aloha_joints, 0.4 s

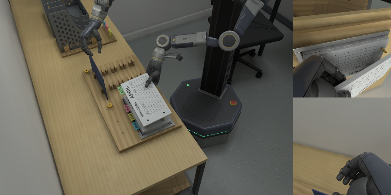R joints 65 74 -81 78 65 -47 57, 639 -364 1024, 29 46 -84, 84 -54 0, 23, tips 15 28 125, 21 66 126, 4 66 126, -12 66 121, -27 68 109. L joints -26 46 -58 48 -19 -67 -94, 603 -112 887, 100 6 5, -5 -3 100, 4, tips 16 -34 125, 21 -55 125, 4 -53 125, -12 -53 120, -27 -53 109. Torso joints 626. Base. Camera 1349 390 1843, -54 -37 -75, -53 85 -3
[-0.447, 0.804, -1.008, 0.836, -0.332, -1.175, -1.642, 0.04, 0.016, -0.034, 0.125, 0.021, -0.055, 0.125, 0.004, -0.053, 0.125, -0.012, -0.053, 0.120, -0.027, -0.053, 0.109, 1.137, 1.294, -1.421, 1.357, 1.131, -0.826, 1.002, 0.24, 0.015, 0.028, 0.125, 0.021, 0.066, 0.126, 0.004, 0.066, 0.126, -0.012, 0.066, 0.121, -0.027, 0.068, 0.109, 0.626, 0.000, 0.000, 0.000]

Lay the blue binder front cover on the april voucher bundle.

[-0.449, 0.802, -1.012, 0.824, -0.339, -1.165, -1.633, 0.00, 0.013, -0.051, 0.119, 0.020, -0.044, 0.122, 0.004, -0.048, 0.123, -0.012, -0.053, 0.120, -0.027, -0.053, 0.109, 1.172, 1.200, -1.524, 1.365, 0.884, -0.696, 1.058, 0.20, 0.015, 0.030, 0.125, 0.021, 0.064, 0.126, 0.004, 0.064, 0.126, -0.012, 0.064, 0.121, -0.027, 0.066, 0.109, 0.626, 0.000, 0.000, 0.000]
